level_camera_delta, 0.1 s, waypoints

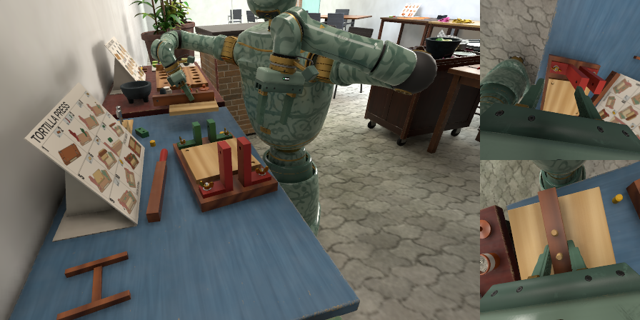R -223 363 1161, 41 91 8, 21 -1 -98, 30. L 73 270 656, -18 98 -8, -90 -20 -38, 60. Base. Camera 483, -2 51 86, 100 3 0

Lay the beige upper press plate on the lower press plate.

R510450470500512500490 L501500500 B500500500
